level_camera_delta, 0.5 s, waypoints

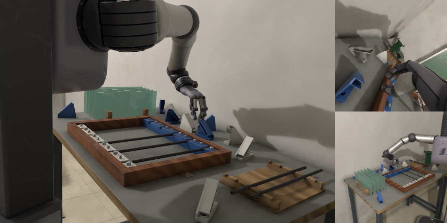R 122 225 962, 13 97 -21, 52 -25 -82, 18, tips 13 24 104, 20 55 105, 5 55 106, -9 34 56. Base. Camera 1113, 2 22 98, 100 -7 0

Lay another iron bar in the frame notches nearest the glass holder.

R600500325512498508501t500500500i500500500m500501500r500500500 B500500500
